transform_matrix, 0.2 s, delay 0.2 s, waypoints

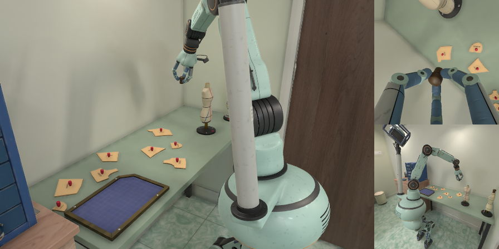R 464 -334 315, 37 -14 -92, -19 96 -23, 20, tips 0 -19 147, 15 8 147, -17 9 147. Base. Camera -294 755 631, 51 -77 -39, -83 -56 0
matrix: -0.909 -0.189 0.372 0.464 -0.258 0.956 -0.142 -0.334 -0.329 -0.225 -0.917 0.315; gripper: 0.020; thumb: 0.000 -0.019 0.147; index: 0.015 0.008 0.147; middle: -0.017 0.009 0.147
base: 0.000 0.000 0.000

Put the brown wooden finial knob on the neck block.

matrix: -0.906 -0.212 0.367 0.415 -0.278 0.951 -0.138 -0.436 -0.319 -0.227 -0.920 0.341; gripper: 0.006; thumb: -0.001 -0.010 0.143; index: 0.010 0.005 0.144; middle: -0.008 0.001 0.142
